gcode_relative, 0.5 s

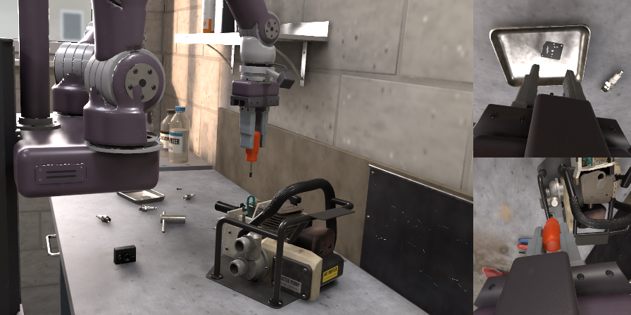R 343 -118 1213, 0 0 -100, 93 36 0, 25. L 310 565 956, -1 0 -100, 2 -100 0, 39. Base. Camera -163 -1057 1394, 44 88 -20, 90 -44 5

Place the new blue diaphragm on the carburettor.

T1 G91 G1 X0.3 Y3.3 Z0.2 A-0.2 B0.0 C0.0 S0.0
T2 G91 G1 X-0.2 Y2.6 Z-1.3 A-0.1 B0.0 C0.0 S39.3
M100 (base) 5.5 83.0 0.3
